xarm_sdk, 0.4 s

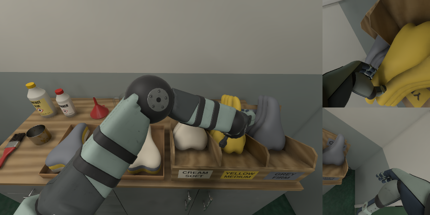R 446 -412 1341, 1 -1 -100, 91 -42 1, 81, tips 13 -10 103, 18 89 104, 3 90 105, -11 90 102. L 652 -86 1124, 82 33 -47, -35 94 3, 26, tips 12 -22 104, 18 -61 105, 3 -60 105, -11 -58 102. Base. Head 23 41. Camera 133 31 1547, 69 29 -66, 39 -92 0
right.set_servo_cartesian([446.4, -412.3, 1340.6, 179.5, 0.3, 65.4])
right.set_gripper_position(850)
right.move_thumb(12.5, -10.3, 103.3)
right.move_index(17.7, 89.0, 104.3)
right.move_middle(3.3, 89.6, 105.3)
right.move_ring(-10.5, 89.9, 102.2)
left.set_servo_cartesian([651.8, -86.2, 1124.3, 175.9, 61.9, -163.1])
left.set_gripper_position(271)
left.move_thumb(12.2, -21.9, 104.0)
left.move_index(17.7, -60.7, 105.1)
left.move_middle(3.2, -59.6, 104.7)
left.move_ring(-10.5, -58.0, 102.0)
base.move(0.0, 0.0, 0.0)
head.move(22.9, 41.0)

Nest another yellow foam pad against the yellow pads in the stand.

right.set_servo_cartesian([446.1, -412.6, 1340.5, 179.5, 0.3, 65.3])
left.set_servo_cartesian([651.6, -86.4, 1123.7, 175.9, 61.8, -163.1])
left.set_gripper_position(350)
left.move_thumb(12.9, -17.6, 104.3)
left.move_index(17.8, -65.6, 105.3)
left.move_middle(3.2, -64.1, 105.0)
left.move_ring(-10.6, -62.3, 102.2)
